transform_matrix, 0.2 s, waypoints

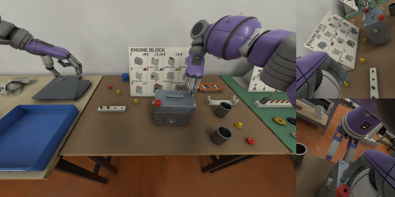R 533 -195 979, -3 -1 -100, -94 33 3, 30, tips 15 24 124, 23 69 125, 6 69 125, -10 40 66. L 537 322 1042, 0 0 -100, -50 86 0, 38, tips 15 -21 124, 23 -73 126, 7 -74 125, -10 -40 66. Base. Head 0 45. Camera 183 0 1263, 71 0 -71, 0 -100 0
right matrix: -0.334 -0.942 -0.034 0.533 -0.942 0.334 -0.006 -0.195 0.017 0.030 -0.999 0.979; gripper: 0.030; thumb: 0.015 0.024 0.124; index: 0.023 0.069 0.125; middle: 0.006 0.069 0.125; ring: -0.010 0.040 0.066
left matrix: -0.864 -0.503 -0.005 0.537 -0.503 0.864 -0.003 0.322 0.006 0.000 -1.000 1.042; gripper: 0.038; thumb: 0.015 -0.021 0.124; index: 0.023 -0.073 0.126; middle: 0.007 -0.074 0.125; ring: -0.010 -0.040 0.066
base: 0.000 0.000 0.000
head: 0.000 0.785

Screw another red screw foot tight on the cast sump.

right matrix: -0.534 -0.845 -0.032 0.534 -0.845 0.534 -0.006 -0.196 0.022 0.024 -0.999 0.979; gripper: 0.019; thumb: 0.015 0.029 0.124; index: 0.023 0.064 0.125; middle: 0.006 0.065 0.125; ring: -0.010 0.040 0.065
left matrix: -0.870 -0.494 -0.004 0.537 -0.494 0.870 -0.002 0.322 0.005 0.000 -1.000 1.042; index: 0.024 -0.073 0.126; ring: -0.010 -0.040 0.065
head: 0.000 0.783
